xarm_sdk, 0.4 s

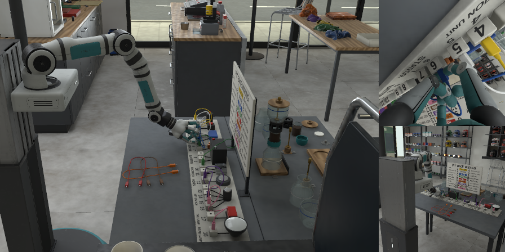R 735 198 49, 84 -10 -54, 53 -10 84, 38, tips 0 28 100, 13 0 143, 16 21 108, -16 21 108, -11 0 142. Base. Camera 561 -1636 1022, 6 90 -44, 100 -6 2
arm.set_servo_cartesian([734.6, 198.5, 48.9, 122.8, -1.6, 82.3])
arm.set_gripper_position(207)
arm.move_thumb(0.0, 28.3, 99.6)
arm.move_index(13.0, 0.1, 142.7)
arm.move_middle(15.6, 21.4, 108.3)
arm.move_ring(-16.2, 21.4, 108.3)
arm.move_little(-11.2, 0.1, 141.6)
base.move(0.0, 0.0, 0.0)

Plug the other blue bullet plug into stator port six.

arm.set_servo_cartesian([733.0, 198.5, 48.0, 122.9, -1.5, 82.3])
arm.set_gripper_position(206)
arm.move_thumb(0.0, 28.3, 99.5)
arm.move_index(21.5, -4.8, 143.4)
arm.move_middle(15.7, 21.7, 108.7)
arm.move_ring(-16.3, 21.9, 108.9)
arm.move_little(-20.9, -4.8, 142.7)
base.move(-0.1, 0.0, 0.0)
